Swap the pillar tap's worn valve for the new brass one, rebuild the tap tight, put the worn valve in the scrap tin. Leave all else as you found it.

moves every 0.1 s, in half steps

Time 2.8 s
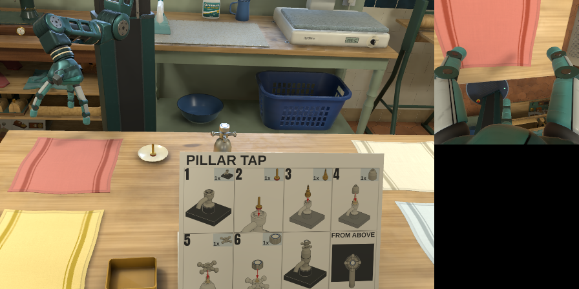C534 R397653512489597478410499544148t500416653i573542653m427542653e420610588

hold
R500494500
R500480500e500482500
R500462500e500464500
R500454500e500454500
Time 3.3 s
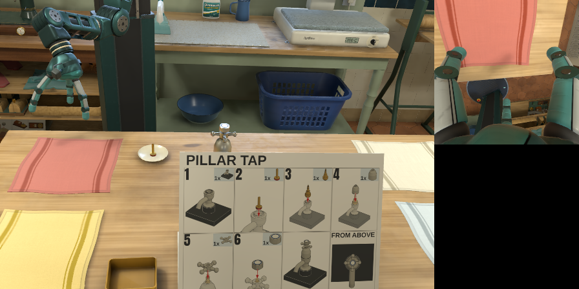C534 R397648512489597478410499544148t500416653i573542653m427542653e420607588

R500458500e500456500
R500470500e500462500
R500486500
hold
hold
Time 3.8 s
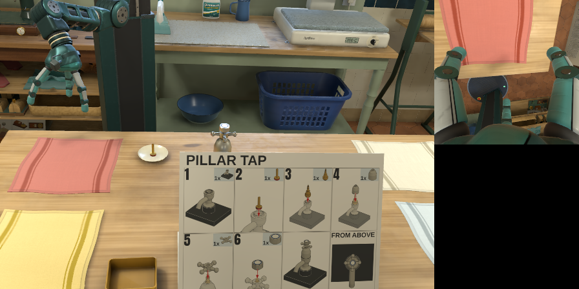C534 R397643512489597479410499544148t500416653i573542653m427542653e420599588

R500498500
hold
R504498501t500503500i497498500m503498500
R520494504498498498500t500509500i493496500m507496500
R541488511495496495500t500512500i490494500m510494500
R567480519492492490500t500510500i490495500m509495500
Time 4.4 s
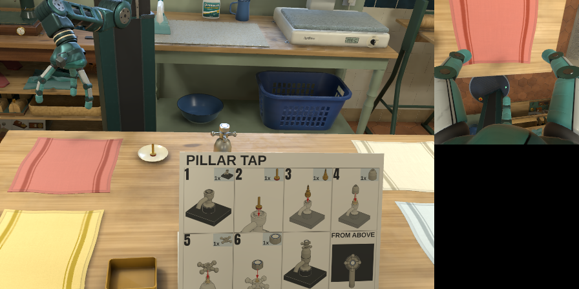C534 R403641513491597476409503542132t500426653i564537653m436537653e422601590

R589476524490490488500t500508500i491495500m509495500
R599472526489488487500t500505500i491495500m509495500
R605472527489488485500t500505500i491495500m509495500
R606472528489488485500t500506500i491495500m509495500
R605472527489488483500t500507500i491495500m509495500
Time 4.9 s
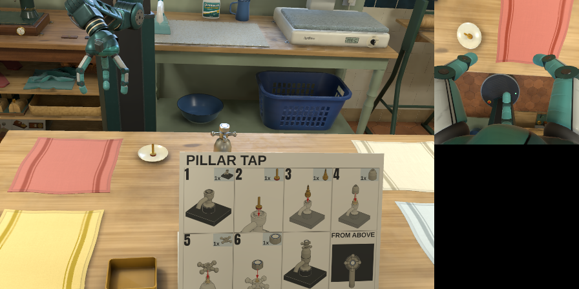C534 R430634519506594466407517532105t500436653i551530653m448530653e430605601

R605470527487488483500t500508500i490494500m510494500
R605470527487486485500t500508500i490494500m510494500
R605472527487486485500t500508500i490494500m510494500
R605472525489488485500t500508500i490494500m510494500
R605472525489488483500t500508500i489494500m511494500
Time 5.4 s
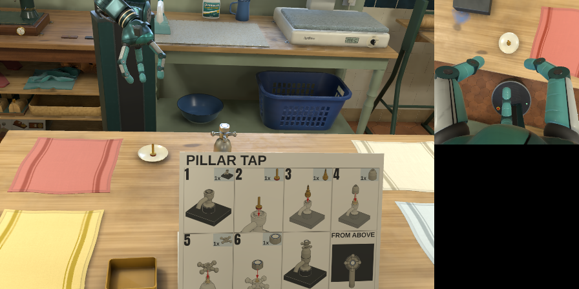C534 R455627525520589458407530520078t500447653i538522653m461522653e436606613

R605470527487488483500t500509500i489494500m511494500
R605472527487488483500t500512500i489494500m511494500
R605472527487488485500t500512500i490494500m510494500
R605472527487486485500t500513500i495497500m505497500
R605470525487486485500t500513499i496498499m504498499
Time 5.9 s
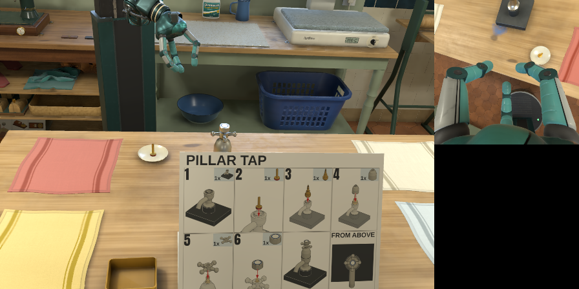C534 R485618533538579452411545504043t500465653i524514653m476514653e436607620

R605470525487488483500t500506498i492495497m508495497
R605472525489488483500t500519492i474485486m526485486
R605472525489486485500t500504500i500500501m500500501
R603472523487488485500t500511497i489494495m511494495
R589476522489490485500t500495504i514508506m486508506
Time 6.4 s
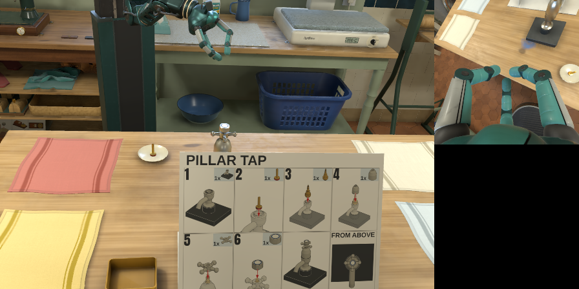C534 R513610539552568449418556490015t500480649i511507648m489507648e436607619

R574482518490490488500
R551486511493492492500t500494503
R533490507497496495500
R514496503498498498500i502501501m498501501
hold
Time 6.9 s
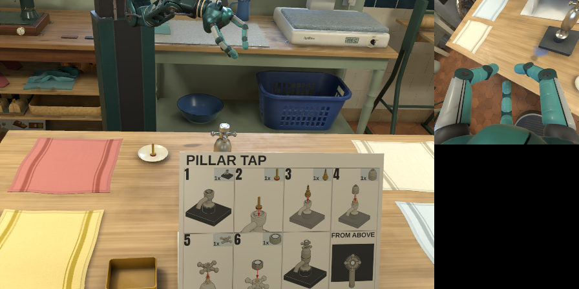C534 R523608541558563448421559484034t500474652i522513652m478513652e438607616

hold
hold
R500500498
B504500496
B516500485
B531499470
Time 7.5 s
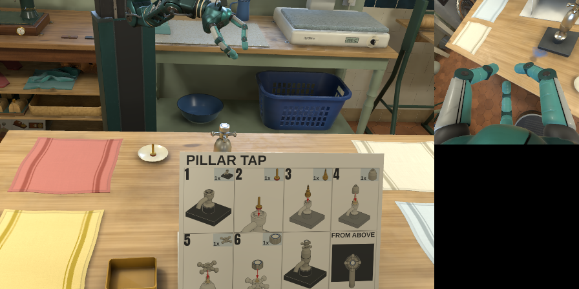C534 R522607539557563447421559485035t500474652i522513652m478513652e439607614

B545498456
R505506485 B555497446
B560497442
R499502494 B561497442
B556497446
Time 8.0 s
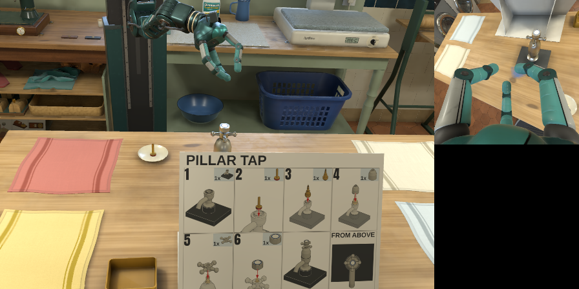C534 R514608495546563438419559500035t500474652i522513652m478513652e446607587

B548498454
B535499467
B520499482
R501496508
R501494512
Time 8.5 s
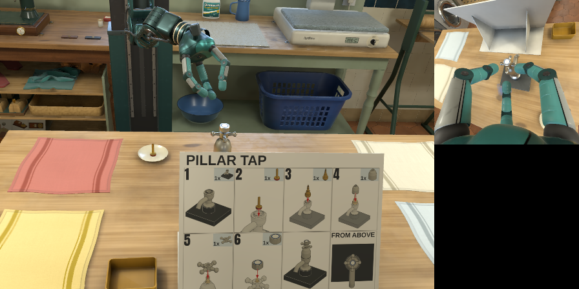C534 R505608472540564434420559509035t500474652i522513652m478513652e447607571

hold
R500498504
hold
hold
R503504494506502503500
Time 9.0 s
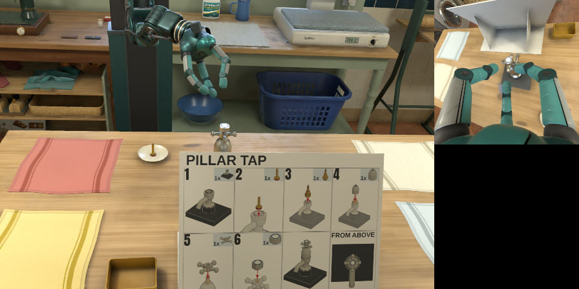C534 R506608474540563433420559508035t500474652i522513652m478513652e447607571

R505504494512504505500
R509504487521506510500
R510508479527508512500
R512510473533510515500
R512514471535510515500
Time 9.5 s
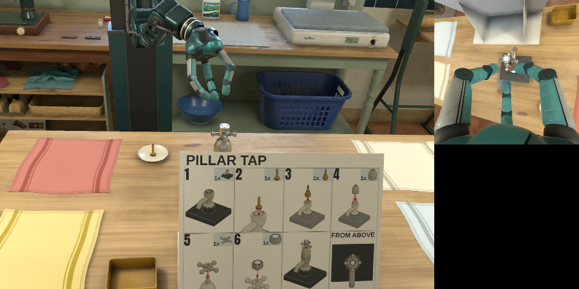C534 R507610470530578445416549524035t500474652i522513652m478513652e452605559

R514512473535510515500
R514512475533510515500
R514510475534510517500
R514512473536510517500
R514512471535510515500
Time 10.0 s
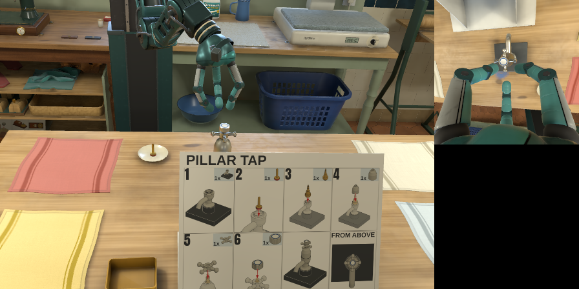C534 R510614464514595471414526544035t500474652i522513652m478513652e463598539

R514514471533510515500
R512512475531508513500
R510510479527506512500
R507506485521506510500
R505504490513504507500
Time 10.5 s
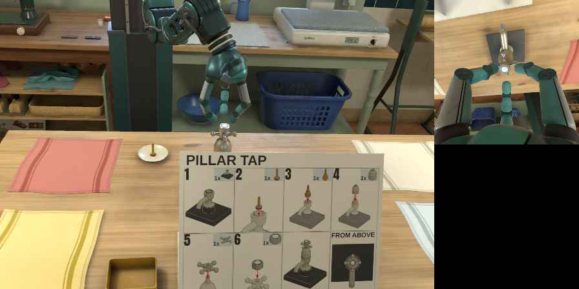C534 R513617459502600495416504553035t500474652i522513652m478513652e471587524

R503502494506502503500
hold
hold
R500500500500500500500
hold
hold
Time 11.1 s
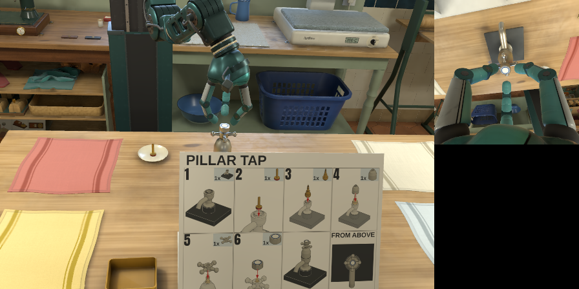C534 R513617458500600500416500555035t500474652i522513652m478513652e472585522

R501516506
R503532510
R503540508
R502532502
R500520502
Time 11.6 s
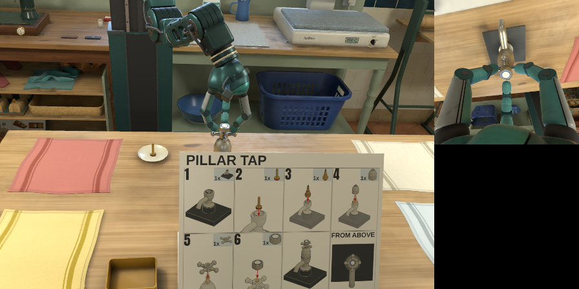C534 R514624459500600500416499555035t500474652i522513652m478513652e471587524

Rt500503500i498499500m502499500
R500500500t500505500i496498500m504498500
Rt500505500i496498500m504498500
Rt500505500i496497500m504497500
R500500500500498500500t500505500i496497500m504497500
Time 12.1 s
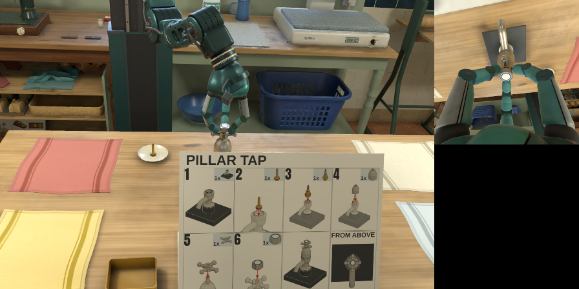C534 R514625459500600500416500555026t500479652i518511652m481511653e471587525

R500500500500500500500t500505500i496497500m504497500
Rt500499500i496497500m501500500
Rt500507497i492496496m508495496
Rt500521489i476486484m525485484
Rt500528484i469482476m532481476
Ri471483478
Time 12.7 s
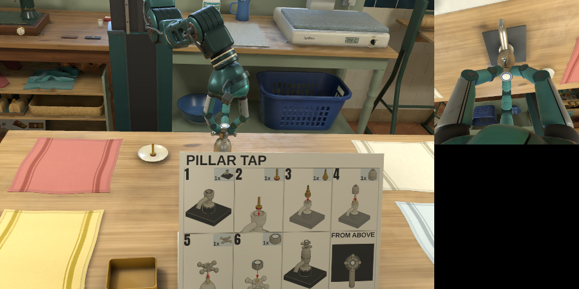C534 R514625459500600500416500555018t500482652i514508652m485509652e471587525

R498498500500494500500i471483478
R498498500500466500500t500525485m530483478
R500498500500436500500
R500498500500418500500t500528483i467481473m533481474
R498498500500414498500t500531480i464479468m536479469
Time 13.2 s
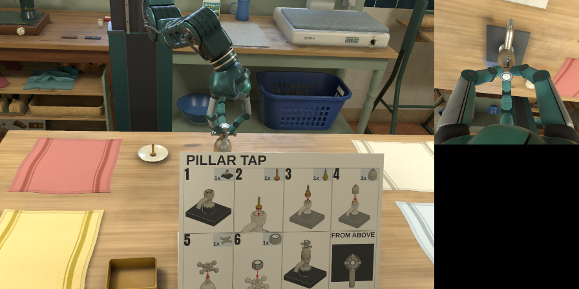C534 R514625459499600500402499520018t500483652i515508652m485509652e470584521

R498498498502412498500t500534476i461477463m539477464
R498498498502414500500
R498498498500414500500t500534477
R498498498500420500500
R498498500500448500500
